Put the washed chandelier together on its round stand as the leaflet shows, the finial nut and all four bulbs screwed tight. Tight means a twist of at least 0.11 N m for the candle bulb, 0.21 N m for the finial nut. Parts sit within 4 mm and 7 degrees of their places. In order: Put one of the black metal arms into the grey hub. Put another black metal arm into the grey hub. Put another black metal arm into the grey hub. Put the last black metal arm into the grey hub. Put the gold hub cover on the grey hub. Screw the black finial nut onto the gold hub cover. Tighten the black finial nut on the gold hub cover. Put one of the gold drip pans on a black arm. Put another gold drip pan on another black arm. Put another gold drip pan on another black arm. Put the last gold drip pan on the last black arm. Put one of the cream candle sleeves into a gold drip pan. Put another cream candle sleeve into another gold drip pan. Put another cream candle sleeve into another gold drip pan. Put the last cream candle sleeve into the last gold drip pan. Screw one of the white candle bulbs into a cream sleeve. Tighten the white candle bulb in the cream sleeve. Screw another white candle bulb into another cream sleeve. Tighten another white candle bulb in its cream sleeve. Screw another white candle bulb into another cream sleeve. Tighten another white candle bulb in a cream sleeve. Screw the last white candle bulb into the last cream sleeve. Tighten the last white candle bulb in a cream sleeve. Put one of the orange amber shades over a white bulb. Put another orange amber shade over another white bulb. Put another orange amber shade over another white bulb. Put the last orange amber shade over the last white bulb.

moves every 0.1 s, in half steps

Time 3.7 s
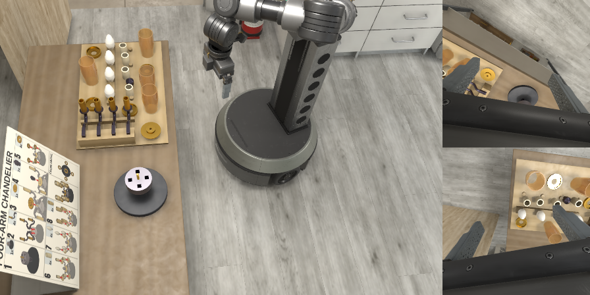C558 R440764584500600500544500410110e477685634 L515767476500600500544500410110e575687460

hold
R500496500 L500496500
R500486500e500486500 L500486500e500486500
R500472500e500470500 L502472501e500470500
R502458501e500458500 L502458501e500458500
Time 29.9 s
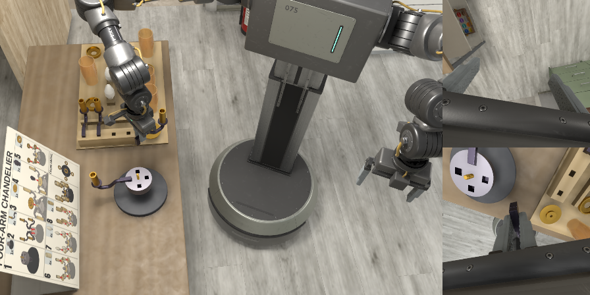C558 R460795439499600500438500579011e431704490 L613732369500600500594500466110e667652399

R542462411500568500500e535464413
R534470410500566500500e540464417
R524486412500562500500e542478422
R515526432498542499500e534508439
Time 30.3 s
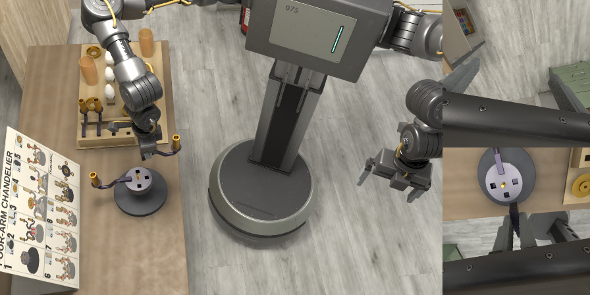C558 R466790421499600500479500598011e439697472 L614733368500600500594500466110e667652399

R509568460498518499500
R502578486
R499564497500500500500
R499542502
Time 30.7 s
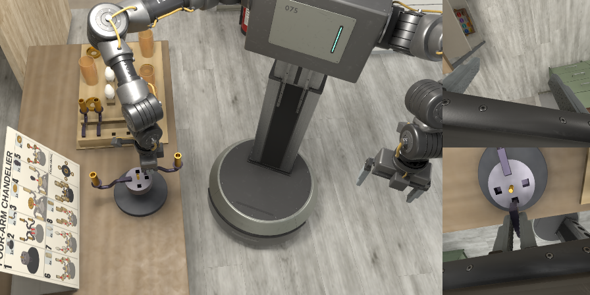C558 R466804417499600500483499599011e443705465 L613733368500600500594500466110e667652399

R501528503
R502514501
R502510501
R500506500
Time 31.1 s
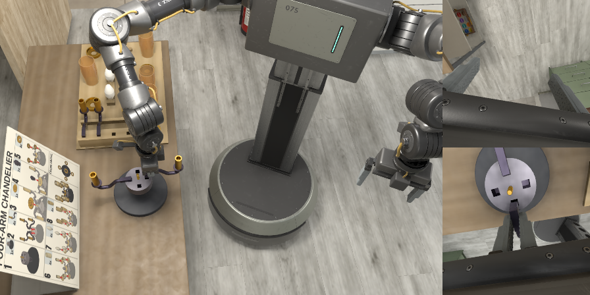C558 R467808417499600500483500599011e443708464 L613733368500600500594500466110e667652399

hold
hold
hold
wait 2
R500500500
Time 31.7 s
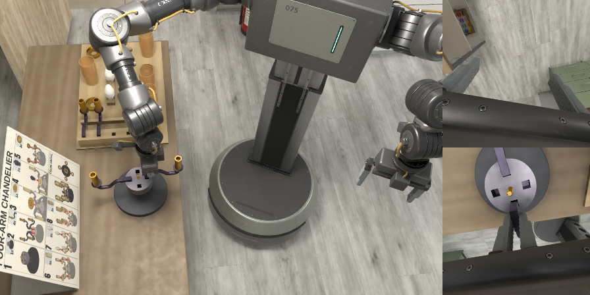C558 R467808417499600500483500599011e443708464 L613733368500600500594500466110e667652399

R499504502498498499500
R501508503498496499500
R501510503
R501508503
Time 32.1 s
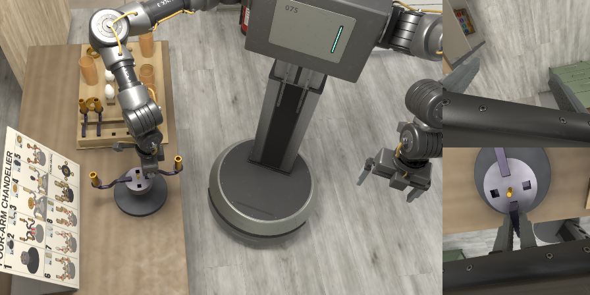C558 R467810418499600499481501598011e443709465 L613733369500600500594500466110e667652399

R500508500
R500510500
R500510500
R502510501
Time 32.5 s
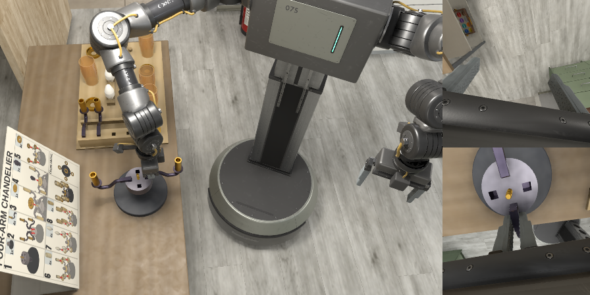C558 R467812418499600499481500598011e443711465 L613733368500600500594500466110e667652399

R500508500
R500508500
R500510500
R500510500
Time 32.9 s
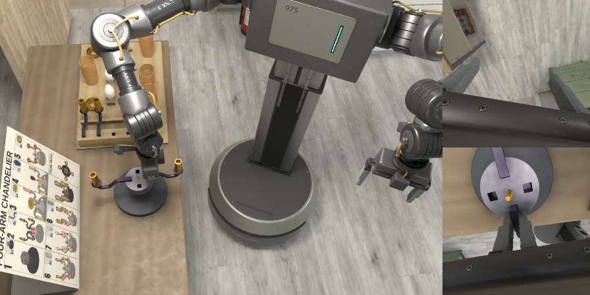C558 R467814418499600499481501598011e444712464 L613733369500600500594500466110e667652399

R500510500
R500508500
hold
hold
hold
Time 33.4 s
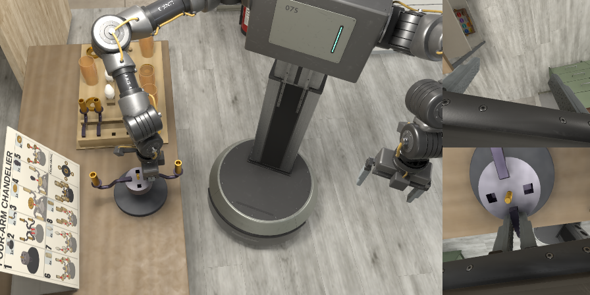C558 R467815418499600499481500598011e444713464 L613733369500600500594500466110e667652399

R499500502500498500515
hold
hold
R502500501
